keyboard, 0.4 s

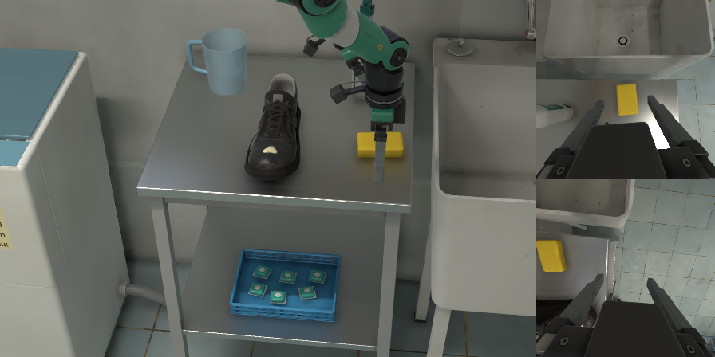R 174 1049 1318, 0 100 0, -13 0 -99, 80. L 191 1053 1555, 44 90 -2, -4 0 -100, 80. Base. Camera 1989, -2 64 77, 100 3 0

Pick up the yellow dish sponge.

R> f40 w1 L> f41
